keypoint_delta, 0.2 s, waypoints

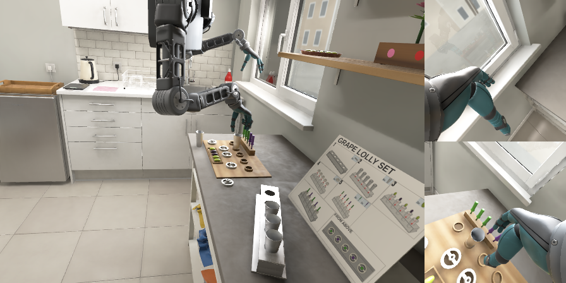R 173 410 1226, 0 100 -1, 86 0 51, 67, tips 15 5 124, 24 88 125, 7 88 125, -10 40 66. L 261 170 1674, 0 100 0, -99 0 16, 96, tips 15 12 123, 21 -106 124, 4 -106 125, -13 -107 122. Base. Camera 553, 3 37 93, 100 -8 0

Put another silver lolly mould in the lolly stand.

R497505534504500495497499506t500499500i500500500m500501500r500500500 L500500500500500500500500500 B500500500
